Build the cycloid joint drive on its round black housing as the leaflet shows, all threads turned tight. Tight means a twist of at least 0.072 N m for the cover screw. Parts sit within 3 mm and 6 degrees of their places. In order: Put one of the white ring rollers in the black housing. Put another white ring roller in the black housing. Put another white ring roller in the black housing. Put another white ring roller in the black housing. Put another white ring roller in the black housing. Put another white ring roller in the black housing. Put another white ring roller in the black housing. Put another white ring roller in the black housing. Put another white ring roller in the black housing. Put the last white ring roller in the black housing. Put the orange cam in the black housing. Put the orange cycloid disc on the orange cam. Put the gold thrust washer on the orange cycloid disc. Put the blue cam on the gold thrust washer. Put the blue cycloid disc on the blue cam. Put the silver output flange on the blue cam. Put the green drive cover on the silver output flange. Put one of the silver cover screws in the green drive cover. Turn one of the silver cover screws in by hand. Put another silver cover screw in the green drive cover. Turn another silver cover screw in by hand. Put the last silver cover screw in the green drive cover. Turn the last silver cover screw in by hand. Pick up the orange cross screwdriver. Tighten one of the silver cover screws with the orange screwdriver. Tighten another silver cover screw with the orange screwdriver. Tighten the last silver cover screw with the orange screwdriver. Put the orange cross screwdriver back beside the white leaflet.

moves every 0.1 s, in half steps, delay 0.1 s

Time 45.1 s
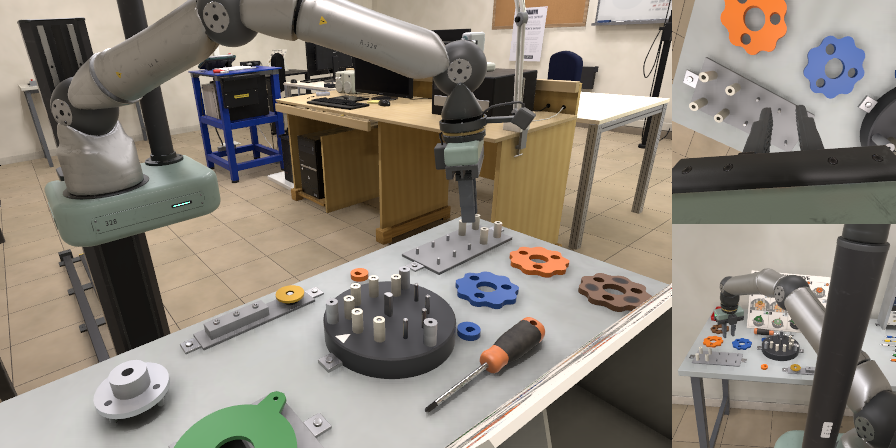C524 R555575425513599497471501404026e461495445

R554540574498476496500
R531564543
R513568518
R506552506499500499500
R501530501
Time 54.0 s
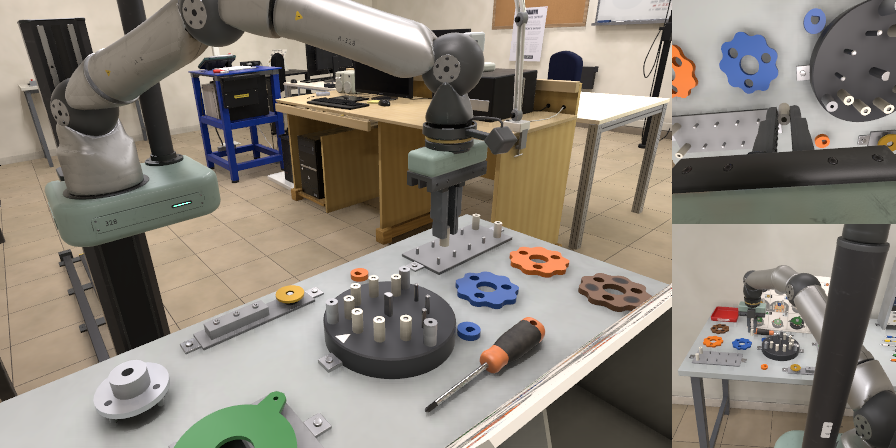C524 R535572396500600500419500441013e455492432

R456504392
R462506403
R473514430
R486526465
R496536490
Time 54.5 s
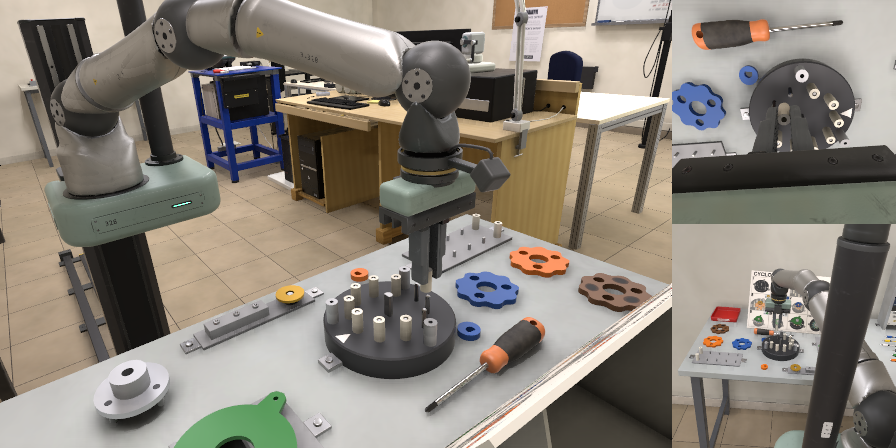C524 R524574368500600500419500441013e450501418

R500540497
R500542500
R499542501
R499528501
R499512501
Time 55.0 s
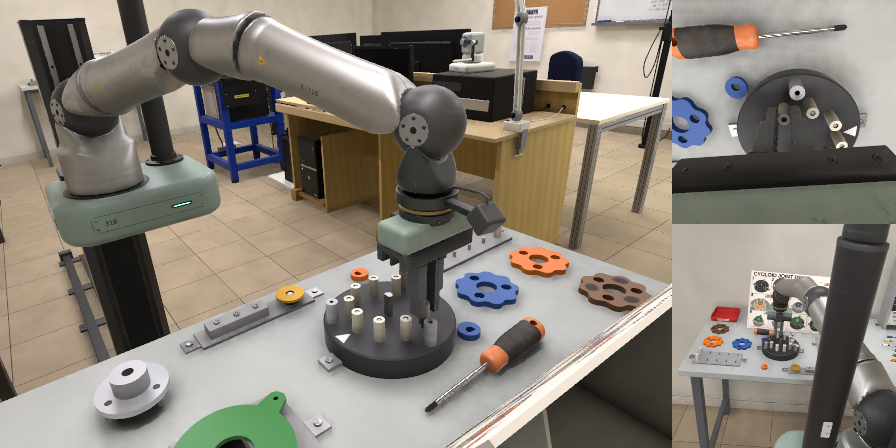C524 R524584368500600500419500441013e451504418

R499504501
hold
hold
R499504501501500501510
R499504501501500501507
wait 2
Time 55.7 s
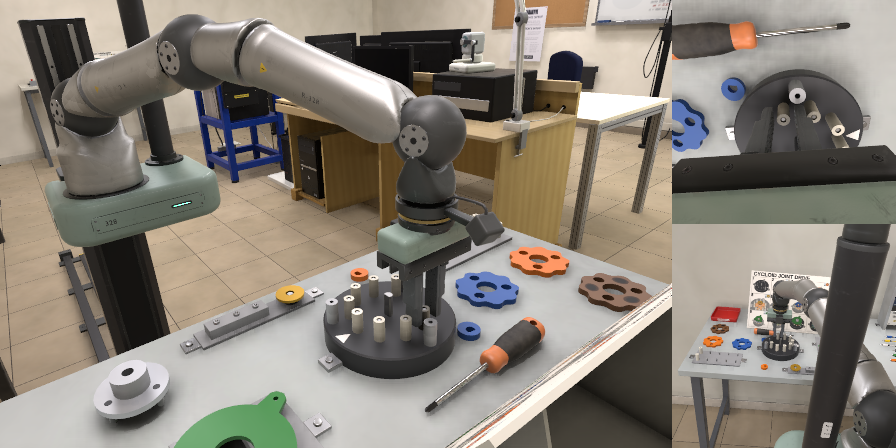C524 R523586368500600500419500441020e451506417

R501482501
R501454501
R516444524498492496500
R541458564496480493500
R560476596494472492506
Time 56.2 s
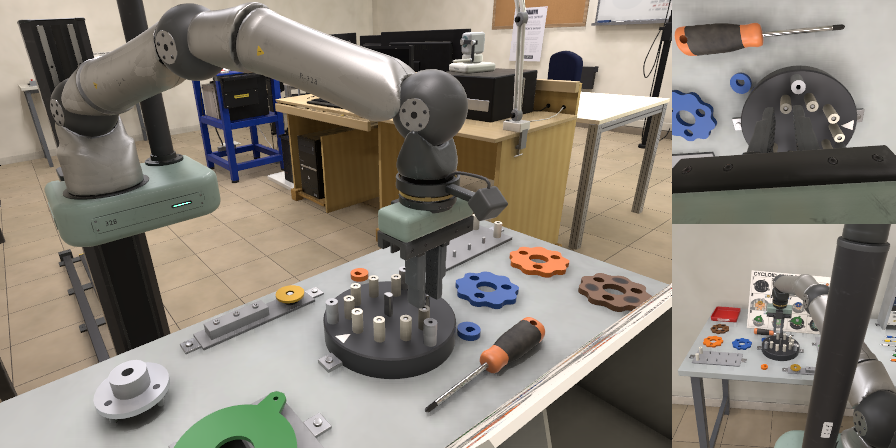C524 R525578370501600500421501439020e450501419

R569490607494468492500
R569498607494468492500
R569500607494468489500
R568498609494468489500
R568500609494466489500
